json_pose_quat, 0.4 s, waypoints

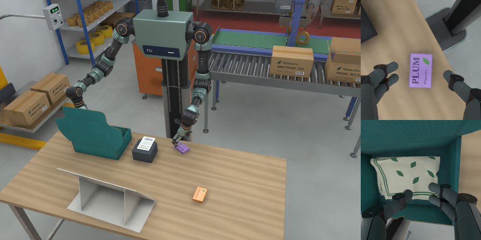R 475 -387 141, 11 20 -97, 0 -98 -21, 27, tips 0 -23 145, 12 21 147, -12 21 146. L 386 185 78, -17 -27 -95, -85 53 0, 78, tips 0 48 146, 12 -47 147, -12 -47 147. Base. Camera 1665 612 1297, -74 -25 -62, -29 96 -4
{"right": {"position": [0.475, -0.387, 0.141], "rotation": [0.103, -0.993, 0.003, -0.053], "gripper": 0.027, "thumb": [0.000, -0.023, 0.145], "index": [0.012, 0.021, 0.147], "middle": [-0.012, 0.021, 0.146]}, "left": {"position": [0.386, 0.185, 0.078], "rotation": [0.145, 0.480, -0.862, 0.078], "gripper": 0.078, "thumb": [0.000, 0.048, 0.146], "index": [0.012, -0.047, 0.147], "middle": [-0.012, -0.047, 0.147]}, "base": [0.000, 0.000, 0.000]}

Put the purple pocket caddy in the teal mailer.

{"right": {"gripper": 0.026, "thumb": [0.000, -0.022, 0.145], "index": [0.012, 0.022, 0.147], "middle": [-0.012, 0.021, 0.147]}, "left": {"position": [0.386, 0.186, 0.021], "rotation": [0.144, 0.480, -0.862, 0.079], "gripper": 0.077, "thumb": [0.000, 0.048, 0.145]}}
